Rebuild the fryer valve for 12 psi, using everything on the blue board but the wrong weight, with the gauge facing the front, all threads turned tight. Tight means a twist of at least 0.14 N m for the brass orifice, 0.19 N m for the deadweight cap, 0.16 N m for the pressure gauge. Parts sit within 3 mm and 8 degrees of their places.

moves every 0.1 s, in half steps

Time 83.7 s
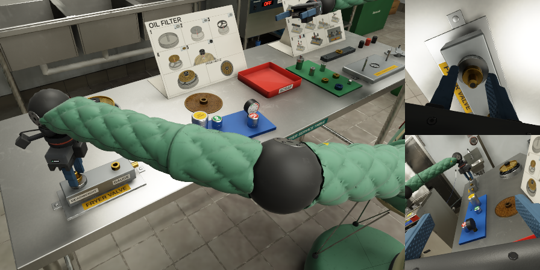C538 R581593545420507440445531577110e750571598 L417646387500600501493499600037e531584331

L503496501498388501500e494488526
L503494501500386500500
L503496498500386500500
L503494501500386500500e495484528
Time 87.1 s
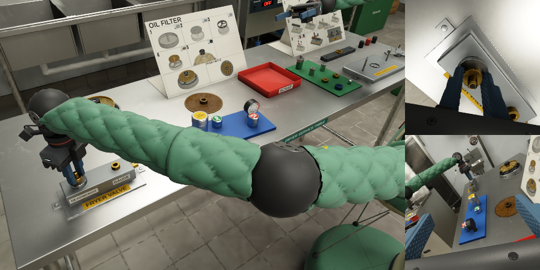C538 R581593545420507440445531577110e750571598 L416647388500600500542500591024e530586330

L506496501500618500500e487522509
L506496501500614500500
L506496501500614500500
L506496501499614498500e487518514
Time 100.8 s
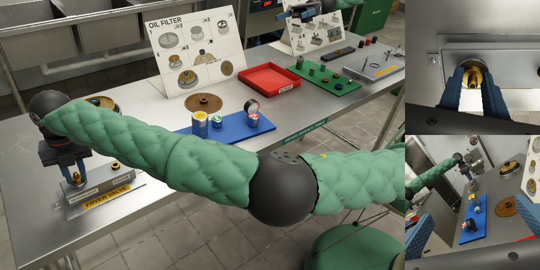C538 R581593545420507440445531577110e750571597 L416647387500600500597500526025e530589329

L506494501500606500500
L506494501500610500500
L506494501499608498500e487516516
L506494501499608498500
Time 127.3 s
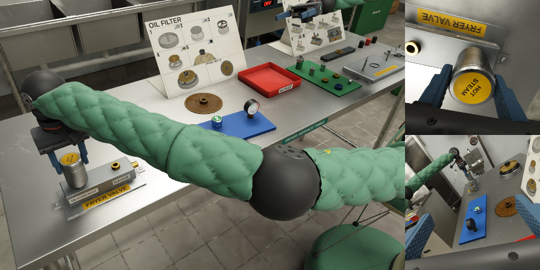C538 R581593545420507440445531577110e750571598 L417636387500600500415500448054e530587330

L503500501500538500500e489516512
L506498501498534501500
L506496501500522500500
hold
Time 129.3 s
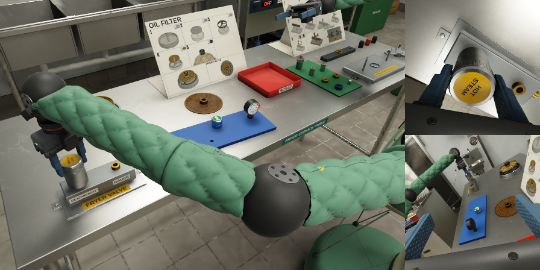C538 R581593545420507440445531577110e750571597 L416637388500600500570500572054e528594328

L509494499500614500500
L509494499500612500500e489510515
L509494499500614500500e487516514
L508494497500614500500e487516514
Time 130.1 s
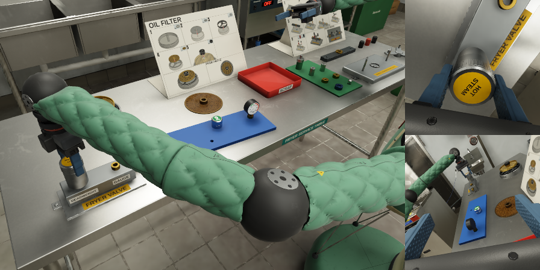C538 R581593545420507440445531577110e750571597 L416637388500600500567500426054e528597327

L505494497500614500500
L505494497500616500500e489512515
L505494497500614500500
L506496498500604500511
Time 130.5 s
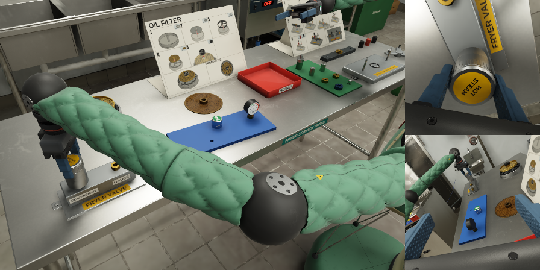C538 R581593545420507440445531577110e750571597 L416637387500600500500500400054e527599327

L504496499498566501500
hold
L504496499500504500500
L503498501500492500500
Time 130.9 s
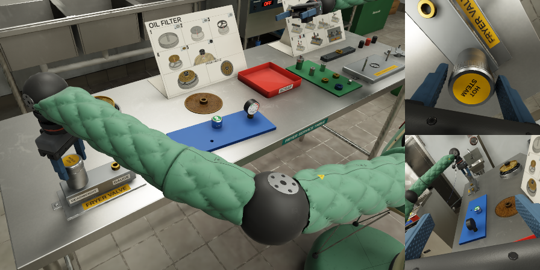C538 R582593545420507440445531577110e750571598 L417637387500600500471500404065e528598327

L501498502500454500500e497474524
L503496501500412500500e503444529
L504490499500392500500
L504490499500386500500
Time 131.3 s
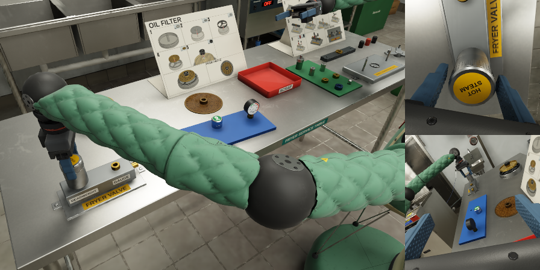C538 R582593545420507440445531577110e750571598 L417637388500600500532500405065e529590329

L503496498500386500500
L503496501500384500500
L503496501500384500500
L504494502500386500500e495492521
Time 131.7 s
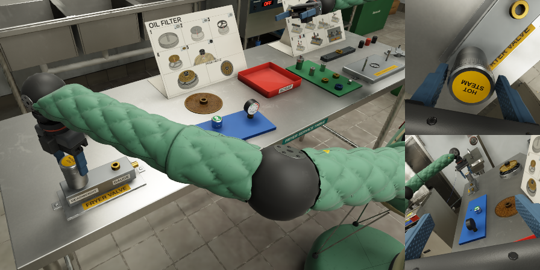C538 R581593545420507440445531577110e750570598 L417637387501600500591499460065e530587330

L504494499498388501500
L503496501498386501500
L503494501501386502500e494490519
L503494501501386502500
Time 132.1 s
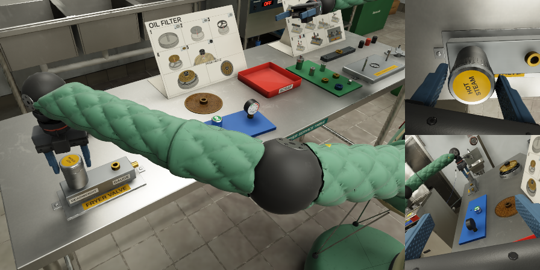C538 R581593545420507440445531577110e750571598 L417637387500600500595500531065e531584331

L504496499500388500500
L504496502500386500500e493490525
L503494501500386500500
L504496499500388500500
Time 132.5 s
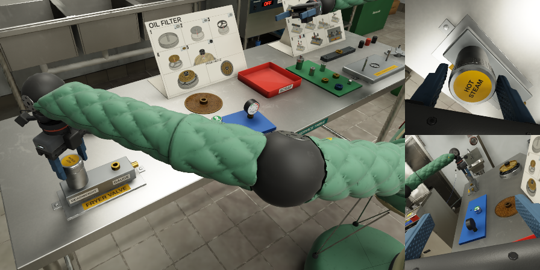C538 R581593545420507440445531577110e750571598 L416637387500600501532499595065e531581332

L503494501498386501500e495488525
L503496501500386500500
L503496501500386500500
L503494501500388500500
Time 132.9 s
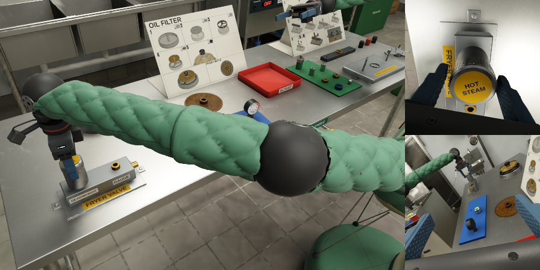C538 R581593545420507440445531577110e750571597 L416637387500600501462500592065e532577334

L504494499500386500500e495486528
L504494499500386500500
L504496499500386500500
L503494501500388500500e494484533
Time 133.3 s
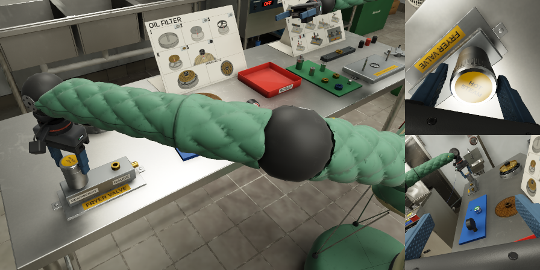C538 R581593545420507440445531577110e750571597 L417637387500600501406500534065e534573337

L503496501500386500500
L504496499500386500500e494484533
L503494501500388500500
L503494501500394500500e493486536
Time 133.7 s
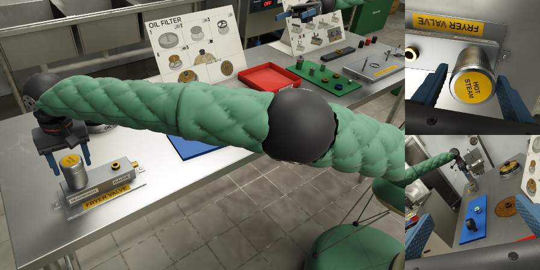C538 R581593545420507440445531577110e750570597 L416637387500600501417500445065e535568341

L504494499499432498500
hold
L503498501500496500500
L503498501500500500460
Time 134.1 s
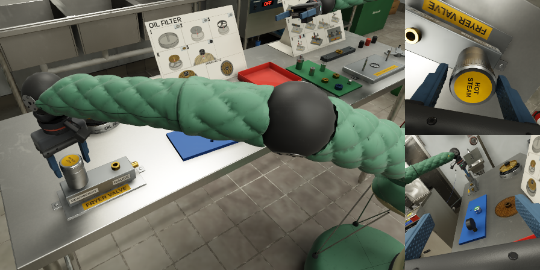C538 R581593545420507440445531577110e750570598 L416637388500600500429500429065e535566343

L504496499500500500460
L504494499498502501460
L504494499498502501490
L504494499501500502490
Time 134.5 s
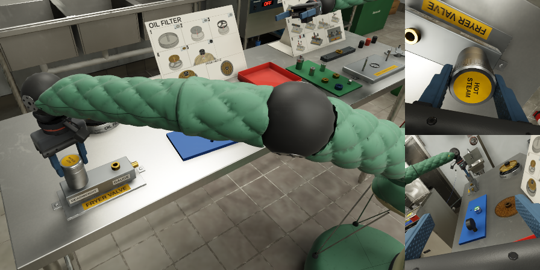C538 R581593545420507440445531577110e750571598 L416637387500600500429500430053e535566343

L504494499501500502490
hold
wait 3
L506494501498546501500
L506494501498592501500
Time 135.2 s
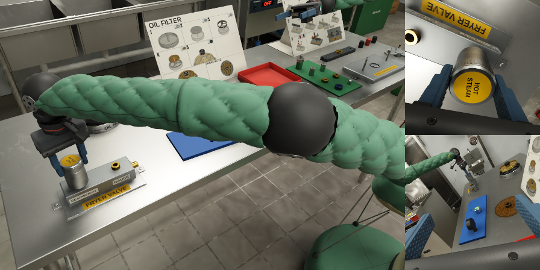C538 R581593545420507440445531577110e750571598 L416637387500600500422500437053e535566342

L506494501500614500500e483536493
L506494501500616500500
L506494501500614500500
L506496501501616502500
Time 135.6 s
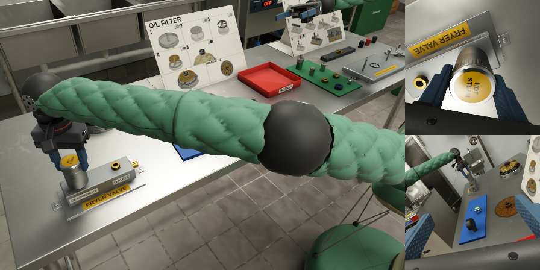C538 R581593545420507440445531577110e750571597 L416637387500600500401500515053e534572338

L506496501501614502500e483532497
L506496501500614500500
L506496501500616500500
L506496501502618499500e484532501
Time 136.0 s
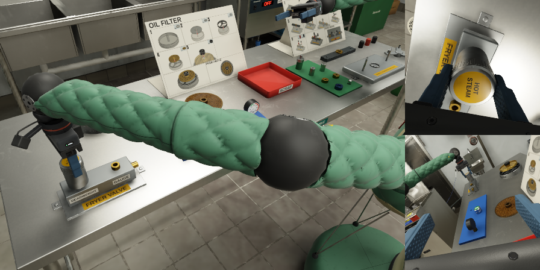C538 R581593545420507440445531577110e750571597 L416637387500600500444500583053e533576335

L506496501502616499500
L506496501502616499500
L506496501500614500500
L506496501500616500500e486524507
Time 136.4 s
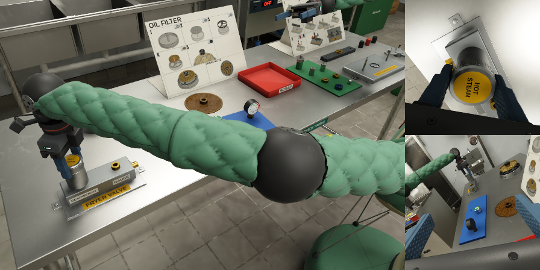C538 R581593545420507440445531577110e750571598 L416637387500600500522500598053e532580333

L506496501500618500500
L506496501500616500500
L506496501500616500500e485522510
L506496501500614500500
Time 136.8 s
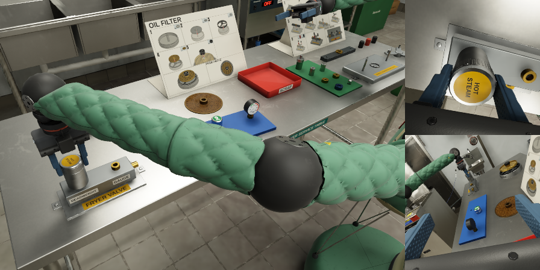C538 R581593545420507440445531577110e750571597 L416637388500600500587500549053e531584331

L506496501500616500500
L506496501500616500500
L506496501500614500500e486520512
L506496501500616500500
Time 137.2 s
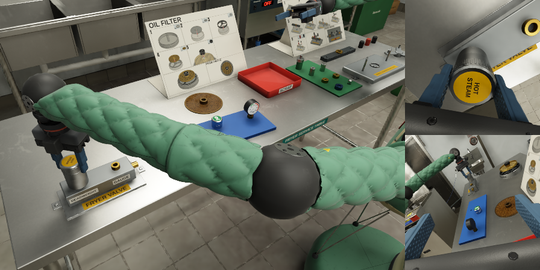C538 R581593545420507440445531577110e750571597 L416637388500600500595500468053e530587330

L504496499500614500500
L504496499500612500500e487514514
L506496501500614500500
L506496501500616500500
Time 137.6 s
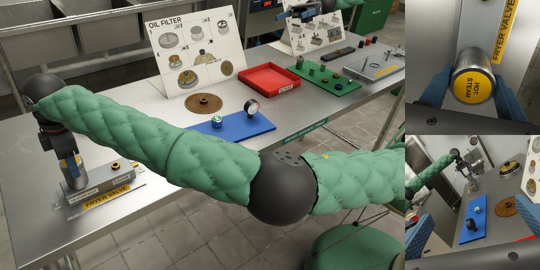C538 R581593545420507440445531577110e750571597 L416637387500600500542500409053e530589329

L506496501500616500500e487516514
L506496501500606500512
L506496501500568500500
hold
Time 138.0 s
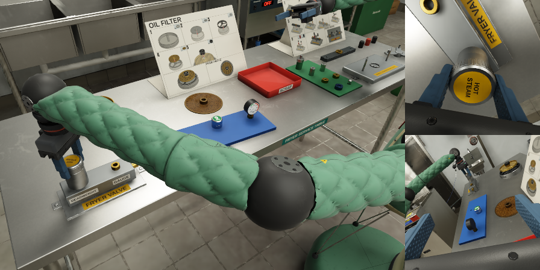C538 R581593545420507440445531577110e750571597 L416637387500600500472500404057e529591329

hold
L502494499500492500500
L502496499500454500500
L503496501498412501500e493496517
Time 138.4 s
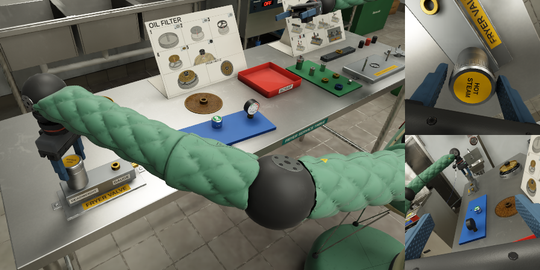C538 R581593545420507440445531577110e750571597 L416637387500600500483500401065e529591329

L504494502498390501500
L504494499500388500500
L504494499500386500500e495492521
L503496501500386500500
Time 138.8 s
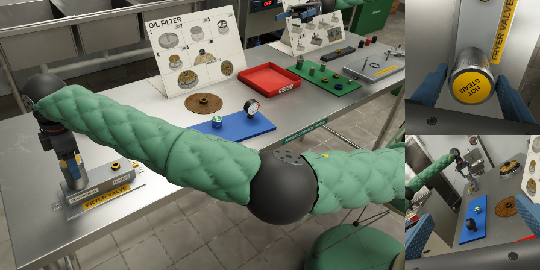C538 R581593545420507440445531577110e750571598 L417637387500600500559499419065e530589329

L503496501500384500500
L503494501501386502500e495492518
L504494499501388502500
L504496499500386500500
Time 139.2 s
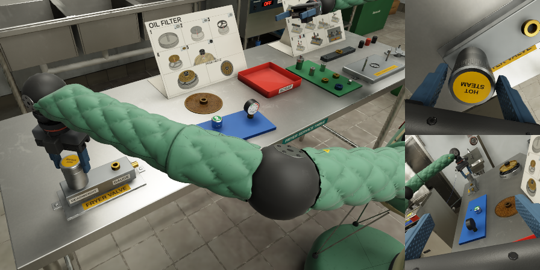C538 R581593545420507440445531577110e750571597 L416637387500600500599500489065e530586330

L503494501500384500500e493490522
L503494501498386501500
L504498499500388500500
L506496501500388500500e494490523
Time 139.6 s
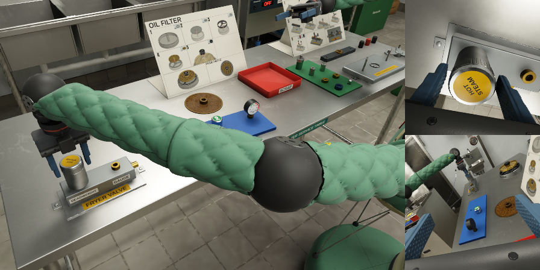C538 R581593545420507440445531577110e750571598 L416637388500600500574500567065e531583331

L504494499500388500500
L503494501500386500500
L503494501500388500500e494488523
L503496501500386500500
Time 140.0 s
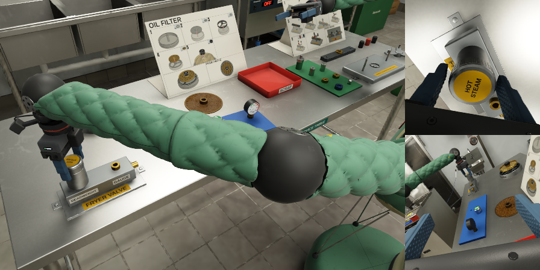C538 R581593545420507440445531577110e750571597 L417637388500600501501499600065e532580333

L503496498498388501500
L504494499498386501500e495486528
L504494502500386500500
L503496501500388500500
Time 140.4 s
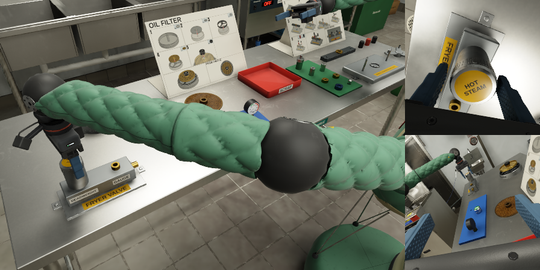C538 R581593545420507440445531577110e750571597 L417637388500600500427500568065e533576335

L503494501500388500500e494484531
L504494499500386500500
L504496499500388500500
L503496501500386500500e495484535
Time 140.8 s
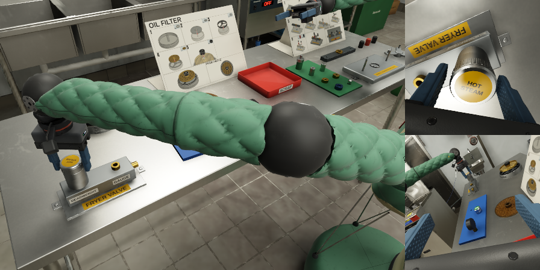C538 R581593545420507440445531577110e750570598 L416637388500600500400500494065e534571339

L503494501500384500500
L503494501500394500500
L504494499500434500500
L504496499500476500500
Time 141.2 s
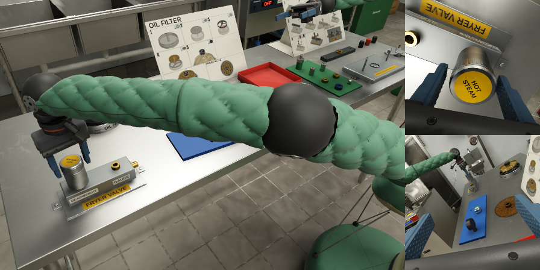C538 R581593545420507440445531577110e750570598 L416637388500600500428500431065e535566343

hold
L503498498500500500460
L503496501498500501460
L503494501498500501460
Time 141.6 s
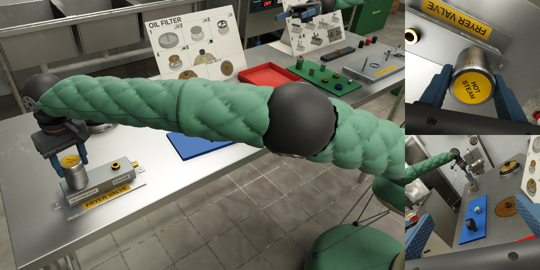C538 R581593545420507440445531577110e750570598 L416637387500600500429500429053e535566343

L504494502500500500490e488514511
L503494501500500500490
L503494501500500500490
hold
L504494502
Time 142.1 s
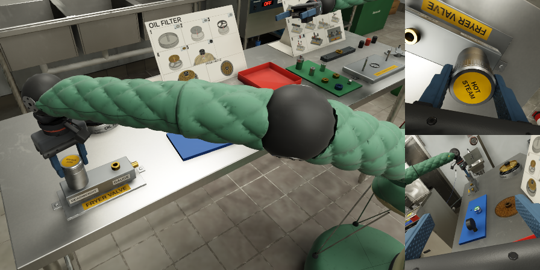C538 R581593545420507440445531577110e750570598 L416637387500600500430500429053e535567342

hold
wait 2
L504494502500546500500
L504494502500594500500
L504494502500614500500
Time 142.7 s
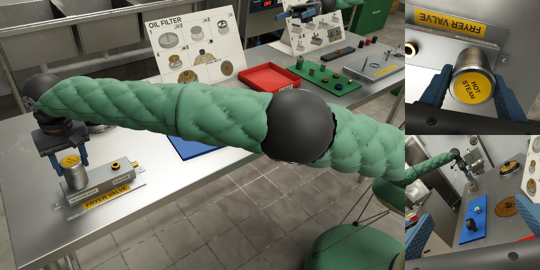C538 R581593545420507440445531577110e750570598 L416637387500600500411500455053e534568341

L504494502501614502500e484534494
L504494502501616502500
L506494501500618500500
L507494503500616500500e484530499
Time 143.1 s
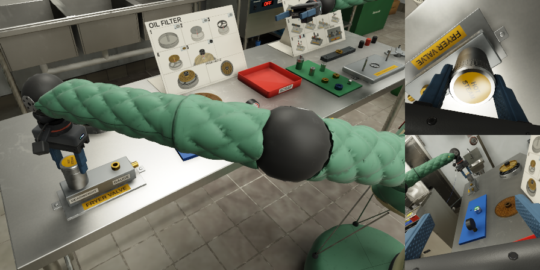C538 R581593545420507440445531577110e750571597 L416637387500600500403500525053e533573337

L507494503500614500500
L507494503502614499500
L507496503502616499500
L507496503502616499500e483530504
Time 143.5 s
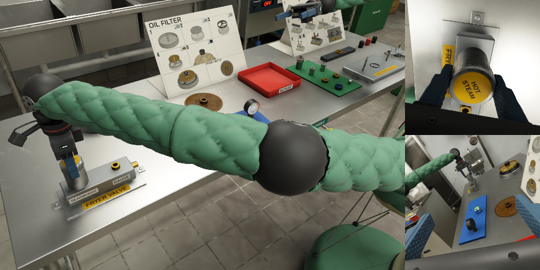C538 R581593545420507440445531577110e750571597 L416638387500600500463500593053e532577334

L507496503502614499500
L507496500502616499500
L507496500500616500500e486524507
L507496500500614500500
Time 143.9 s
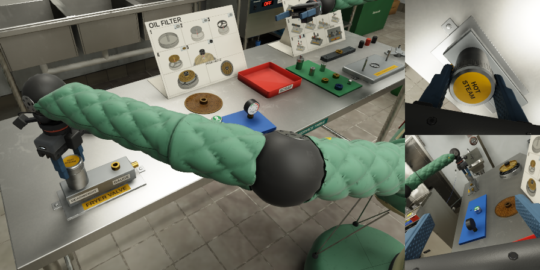C538 R581593545420507440445531577110e750571597 L416638388500600500542500591053e531582332

L507496500499616498500
L507496500499616498500e486520512
L507496500500614500500
L507496500500616500500
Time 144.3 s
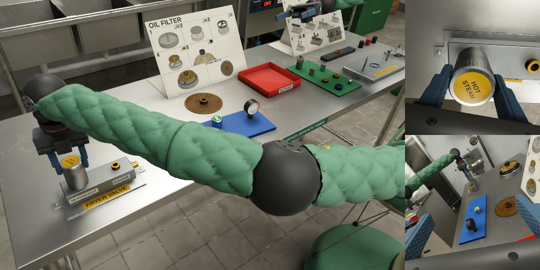C538 R581593545420507440445531577110e750571597 L416638388500600500592500540053e531585330

L506496498500614500500e486518512
L506496498500614500500
L504496499500616500500
L504496499500616500500e487518514
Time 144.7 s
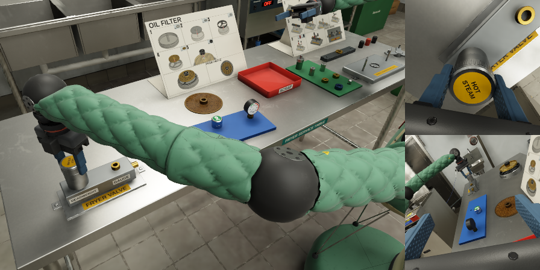C538 R581593545420507440445531577110e750571597 L416638388500600500586500449053e530587330

L504496499500614500500
L504496499500614500500
L504496499500616500500e487514514
L504496499500612500500
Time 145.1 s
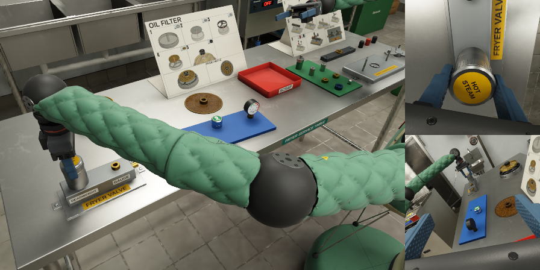C538 R581593545420507440445531577110e750571597 L416638387500600500521500402053e529590329

L504496499500606500512
L503496501500566500500
L503494501500526500500
hold
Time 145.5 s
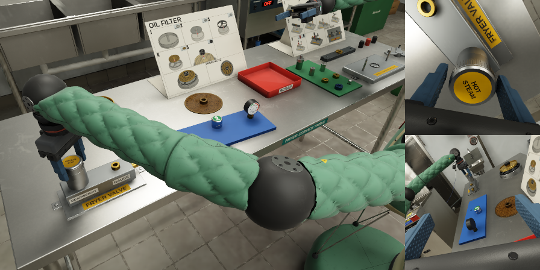C538 R581593545420507440445531577110e750571597 L416638388500600500470500404065e529591329

L504496499500492500500
L504496499500458500500e491502516
L503496501500420500500
L503496501498400501500e492494520
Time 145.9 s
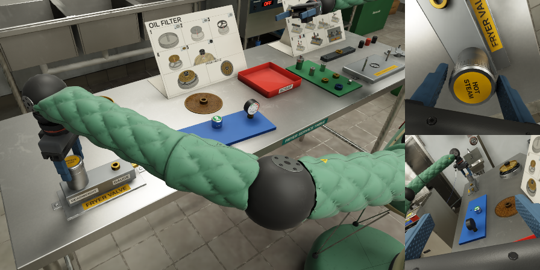C538 R581593545420507440445531577110e750571597 L416638387500600500499500400065e529591329

L503494501498398501500
L506494501500398500500
L504494499500396500500e494496519
L503496501500398500500
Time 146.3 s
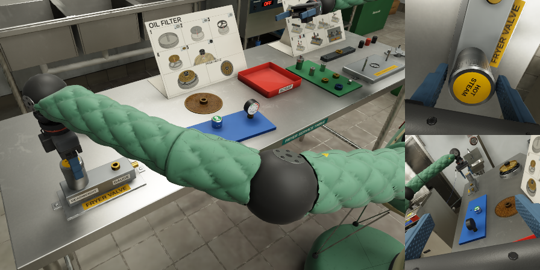C538 R581593545420507440445531577110e750571598 L417638388500600500567499426065e530589330

L503498501500396500500
L503496501501398502500
L504494499501396502500e494494516
L504494499500396500500
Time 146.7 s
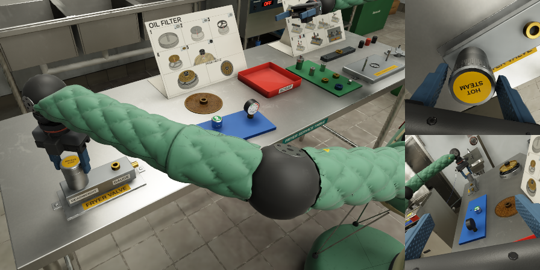C538 R581593545420507440445531577110e750571597 L416638388500600500600500492065e530586330

L504496499500394500500
L503494501500394500500e493490522
L503494501500398500500
L503496501500398500500e493492522
